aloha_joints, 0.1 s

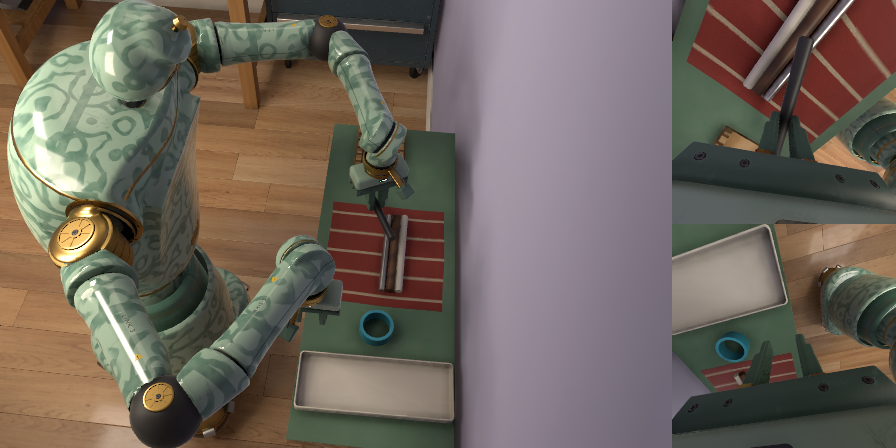R joints 115 56 -100 123 -114 98 -54, 450 -215 106, 0 8 -100, -100 0 0, 33. L joints 101 24 -90 91 121 -107 38, 544 92 60, -1 1 -100, -89 -45 0, 15. Torso joints 203. Base. Camera 555 -717 1133, -7 57 -82, 99 12 0
[1.760, 0.425, -1.579, 1.594, 2.112, -1.876, 0.666, 0.13, 2.010, 0.975, -1.738, 2.143, -1.982, 1.715, -0.944, 0.30, 0.203, 0.000, 0.000, 0.000]

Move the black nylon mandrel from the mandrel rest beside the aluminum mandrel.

[1.725, 0.263, -1.545, 1.477, 2.092, -1.912, 0.430, 0.00, 2.009, 0.976, -1.738, 2.143, -1.981, 1.714, -0.944, 0.30, 0.203, 0.000, 0.000, 0.000]
